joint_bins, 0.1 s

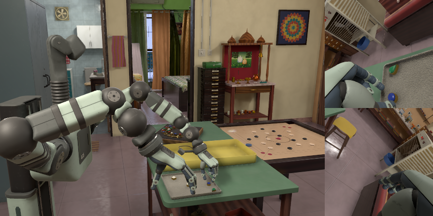R joints 163 61 42 105 70 -12 -51, 479 -363 234, 0 1 -100, 100 0 0, 81, tips 13 -10 103, 18 89 104, 3 90 105, -11 90 102. L joints 124 -6 1 79 -20 -10 -18, 628 68 35, 1 -1 -100, -82 58 -1, 13, tips 13 -21 104, 13 -57 106, 6 -37 62, -8 -34 55. Torso joints 621. Base. Camera 487 -1018 595, -5 97 -23, 100 5 -1

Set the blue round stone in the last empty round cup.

128 128 128 128 128 128 128 255 128 128 128 128 128 128 128 128 128 128 128 128 126 128 128 128 128 130 127 42 128 128 128 128 128 128 128 128 128 128 128 128 128 128 128 128
